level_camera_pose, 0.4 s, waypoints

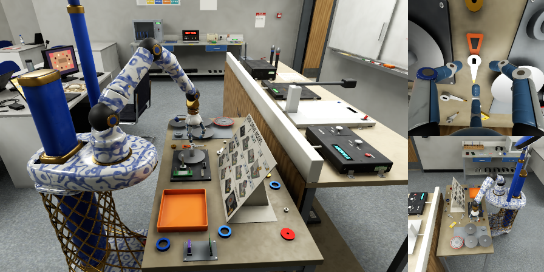R -57 652 1206, 1 100 0, 38 0 93, 58, tips 0 -37 146, 32 18 147, -32 18 146. Base. Camera 1512, 0 47 88, 100 0 0
R486663552501600500538500593058t500500500i500500500m500500500 B500500500

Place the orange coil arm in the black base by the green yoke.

R484667550501600500540499591048t500506500i496498500m504498500
